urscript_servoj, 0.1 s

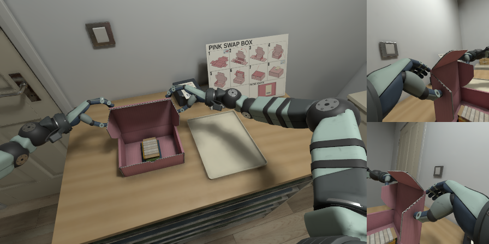R joints 97 43 47 77 -39 -29 -37, 598 -103 196, -4 86 -51, 75 37 55, 53, tips 12 6 104, 18 72 105, 3 72 106, -10 72 102. L joints 94 48 56 80 -30 -32 -42, 593 121 199, -4 -86 -51, -76 36 -55, 53, tips 12 -6 105, 18 -72 106, 3 -71 105, -11 -72 102. Torso joints 765. Base. Head -14 49. Camera 131 -19 636, 64 -16 -75, -25 -97 0
servoj([1.6941, 0.7446, 0.8186, 1.3453, -0.6788, -0.5011, -0.6373]) # right
rq_move(88) # right
set_thumb([0.012, 0.006, 0.104]) # right
set_index([0.018, 0.072, 0.105]) # right
set_middle([0.003, 0.072, 0.106]) # right
set_ring([-0.010, 0.072, 0.102]) # right
servoj([1.6451, 0.8418, 0.9737, 1.3938, -0.5186, -0.5580, -0.7345]) # left
rq_move(86) # left
set_thumb([0.012, -0.006, 0.105]) # left
set_index([0.018, -0.072, 0.106]) # left
set_middle([0.003, -0.071, 0.105]) # left
set_ring([-0.011, -0.072, 0.102]) # left
set_torso([0.765])
set_base([0.000, 0.000, 0.0000])
set_head([-0.2500, 0.8502])

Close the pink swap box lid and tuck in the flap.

servoj([1.7025, 0.7269, 0.8119, 1.3792, -0.6701, -0.4573, -0.6516]) # right
rq_move(91) # right
set_thumb([0.012, 0.007, 0.104]) # right
set_index([0.017, 0.072, 0.105]) # right
set_middle([0.003, 0.071, 0.106]) # right
servoj([1.6502, 0.8260, 0.9661, 1.4291, -0.5139, -0.5123, -0.7474]) # left
rq_move(92) # left
set_thumb([0.013, -0.007, 0.105]) # left
set_index([0.019, -0.072, 0.106]) # left
set_base([0.000, 0.000, -0.0001])
set_head([-0.2486, 0.8502])
